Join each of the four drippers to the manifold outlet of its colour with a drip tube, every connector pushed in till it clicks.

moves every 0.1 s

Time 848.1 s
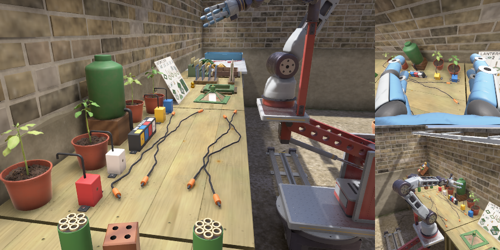C519 R520488584407536489495517598126t518426647i518574647m482574647r482426647e671453598

hold
Rt500504500i500496500m500496500r500504500
R500499500t500507500i500493500m500493500r500507500
R500498500t500510500i500490500m500490500r500510500
Rt500510500i500490500m500490500r500510500
Rt500509500i500489500m500489500r500511500
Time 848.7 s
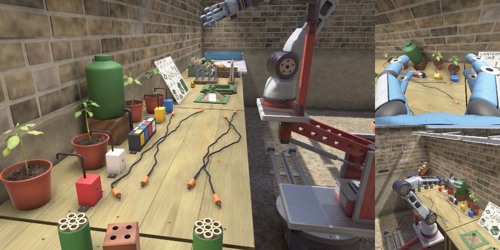C519 R520488584407536489495517598111t518436647i518563647m482563647r482437647e671453599

Rt500507500i500489500m500489500r500511500
Rt500505500i500489500m500489500r500511500
Rt500505500i500489500m500489500r500511500
Rt500506500i500489500m500489500r500511500 B500505501
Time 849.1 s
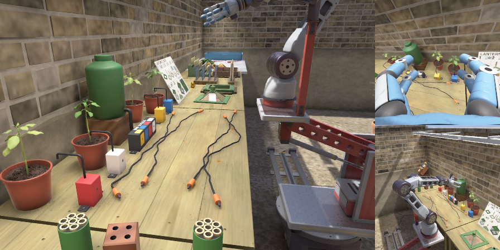C519 R520488584407536489495517598090t518445647i518551647m482551647r482449647e671453598

Rt500507500i500489500m500489500r500511500 B500513503
Rt500508500i500489500m500489500r500511500 B500523505
Rt500509500i500489500m500489500r500511500 B500532507
Rt500509500i500488500m500488500r500512500 B501540509
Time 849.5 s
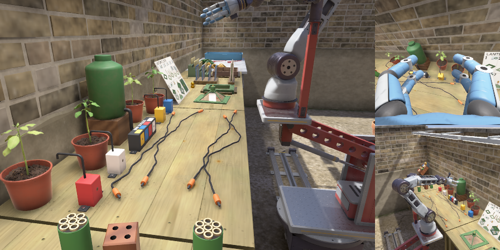C519 R519488574407536488493517598068t518454647i518538647m482538647r482462647e670453590

Rt500509500i500495500m500495500r500505500 B501548511
Rt500509500i500495500m500495500r500505500 B501555513
Rt500510500 B502561514
Rt500503499i500494499m500494499r500506499 B503565515
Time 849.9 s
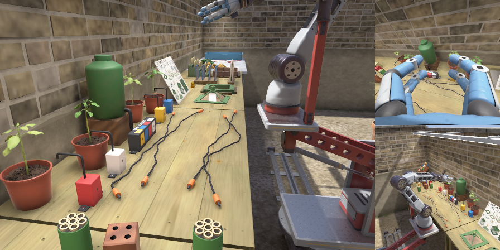C519 R515488546408536484490517598050t518465647i518531647m482531647r482469647e665453568

Rt500512497i500480494m500480494r500520494 B503569515
Rt500502500i500499500m500499500r500501500 B504571516
Rt500506499i500496499m500496499r500504499 B506572516
Rt500498501i500510502m500510502r500490502 B507572516
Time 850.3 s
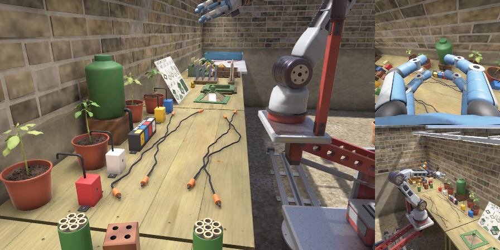C519 R510488509409536480486517597035t518472646i518523646m482523646r482477646e659453538

Ri500506501m500506501r500494501 B507571516
B507567516
B507563515
B508557513
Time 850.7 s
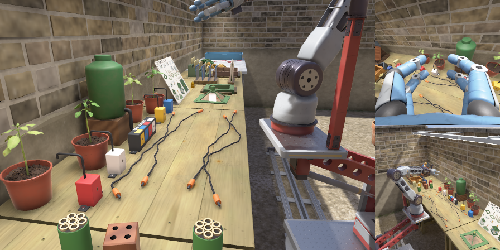C519 R506488473410536476481517597041t518471646i518528646m482528646r482472646e653453509

B508551511
B507544510
B506537508
B504528506
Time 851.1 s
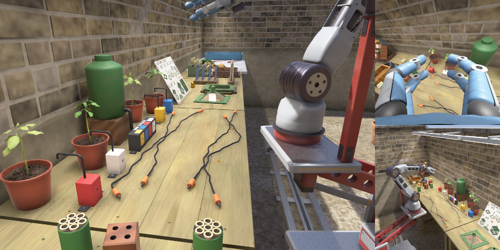C519 R503488449410536473478517596042t518471646i518529646m482529646r482472646e649453489

B503518504
B502508503
hold
hold
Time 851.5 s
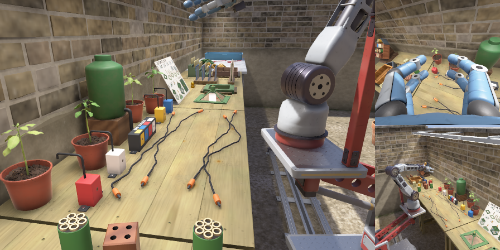C519 R502488443411536473477517596042t518471646i518529646m482529646r482471646e648453484

hold
hold
hold
R499500501
R497500503503500500500
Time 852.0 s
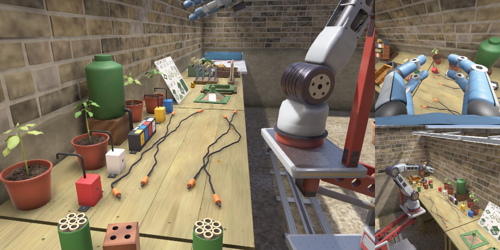C519 R502488443411536473477517596042t518471646i518529646m482529646r482471646e648453484

R492501506506500500500
R487502510509500499500
R482502514513500499500
R478503520517499498500
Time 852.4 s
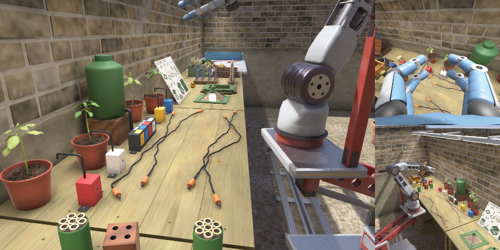C519 R497489447411540477477505597042t518471646i518529646m482529646r482471646e644450480

R473505526520499498500
R470507532522499496500
R468509538524498495500
R467510545526497493500
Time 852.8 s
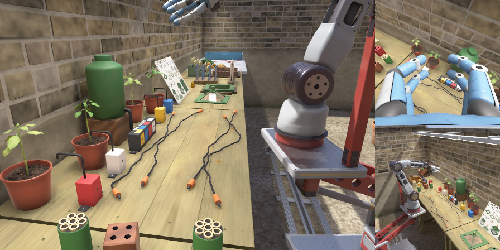C519 R486491460414550489474476594042t518471646i518529646m482529646r482471646e632444472

R467513553528495492500
R468516560528494490500
R471519566527493488500
R475521571527492486500
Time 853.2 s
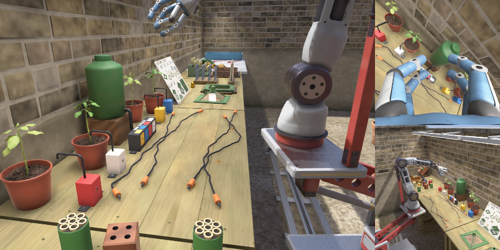C519 R473498485423564504461448576042t518471646i518529646m482529646r482471646e612439467

R480522576526491485500
R485525580524491483500
R491527582521490482500
R498528581519489482500
